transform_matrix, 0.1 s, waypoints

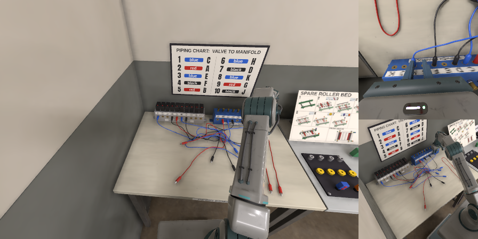R 695 -331 73, 20 -2 -98, 9 100 0, 21. Base. Camera 8 148 706, 75 -2 -66, -2 -100 0
matrix: -0.976 0.086 0.201 0.695 0.084 0.996 -0.020 -0.331 -0.202 -0.002 -0.979 0.073; gripper: 0.021
base: 0.000 0.000 0.000

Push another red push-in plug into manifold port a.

matrix: -0.969 -0.185 0.164 0.672 -0.182 0.983 0.032 -0.254 -0.167 0.001 -0.986 0.098; gripper: 0.032
